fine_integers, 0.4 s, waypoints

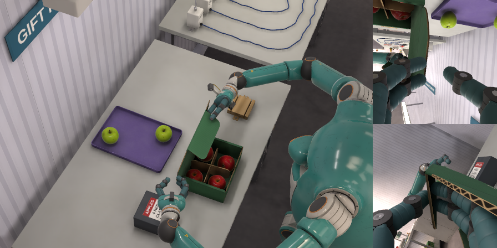R 489 -82 232, 15 99 8, 47 0 -88, 0, tips 0 -12 146, 12 3 145, -12 4 145. L 525 205 207, 29 -89 -34, 95 31 1, 20, tips 0 19 146, 12 -18 147, -12 -18 146. Base. Camera 215 1061 1763, 18 -57 -80, -94 -35 4
48897,-8213,23186,-14886,-2487,-5055,0,0,-1241,14570,1151,320,14458,-1152,401,14520,52522,20495,20694,11824,16214,-8261,1971,0,1884,14557,1151,-1806,14699,-1152,-1789,14639,0,0,0

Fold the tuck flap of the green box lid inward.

48619,-8179,24341,-15649,691,-1964,736,0,-1757,14542,1152,868,14454,-1152,830,14540,52596,20491,20665,11819,16218,-8270,1987,0,1910,14565,1151,-1834,14717,-1152,-1776,14643,-2,-2,0
